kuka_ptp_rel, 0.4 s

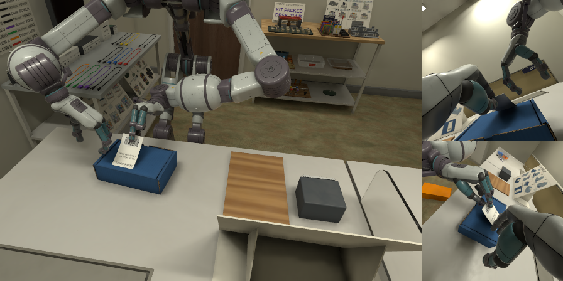R joints 83 38 -53 95 81 -81 -36, 727 -116 132, -3 -13 -99, 13 98 -14, 69, tips 21 13 153, 30 103 155, 6 103 154. L joints 92 34 -109 121 -37 -98 113, 674 7 128, 82 -7 -57, -57 -12 -81, 0, tips 21 -50 153, 25 -65 155, 9 -56 79. Torso joints 432. Base. Camera 1353 363 681, -79 -11 -61, -16 99 3

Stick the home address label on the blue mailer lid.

R: PTP_REL {A1 0.53, A2 -5.33, A3 -2.17, A4 -2.54, A5 -2.77, A6 1.15, A7 1.54}
R: GRIP(69.1)
L: PTP_REL {A1 -1.76, A2 -0.56, A3 -1.14, A4 -1.56, A5 -1.86, A6 -0.32, A7 1.28}
